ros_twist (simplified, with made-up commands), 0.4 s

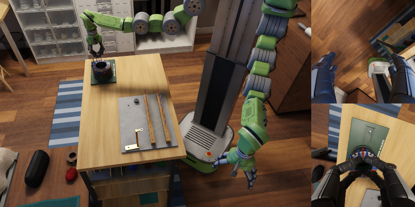R 349 -700 984, -2 3 -100, -86 51 3, 3, tips 18 -10 145, 18 10 146, -18 7 145, -18 -9 145. L 655 346 1038, 0 0 -100, 0 -100 0, 126, tips 18 74 147, 18 -74 147, -18 -74 147, -18 74 147. Base. Camera 1185 342 1908, -55 -39 -74, -57 82 0

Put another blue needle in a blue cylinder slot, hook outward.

right_twist: {linear: {x: 0.042, y: 0.149, z: 0.030}, angular: {x: -0.01, y: -0.01, z: -0.02}}
right_gripper: {position: 0.013}
right_thumb: {thumb_x: 0.000, thumb_y: -0.009, thumb_z: 0.004}
right_index: {index_x: 0.000, index_y: 0.008, index_z: 0.002}
right_middle: {middle_x: 0.000, middle_y: 0.016, middle_z: 0.003}
right_ring: {ring_x: 0.000, ring_y: -0.008, ring_z: 0.002}
left_twist: {linear: {x: 0.000, y: 0.000, z: 0.000}, angular: {x: 0.00, y: 0.00, z: 0.00}}
left_gripper: {position: 0.126}
left_thumb: {thumb_x: 0.000, thumb_y: 0.000, thumb_z: 0.000}
left_index: {index_x: 0.000, index_y: 0.000, index_z: 0.000}
left_middle: {middle_x: 0.000, middle_y: 0.000, middle_z: 0.000}
left_ring: {ring_x: 0.000, ring_y: 0.000, ring_z: 0.000}
cmd_vel: {linear: {x: 0.000, y: 0.000}, angular: {z: 0.000}}
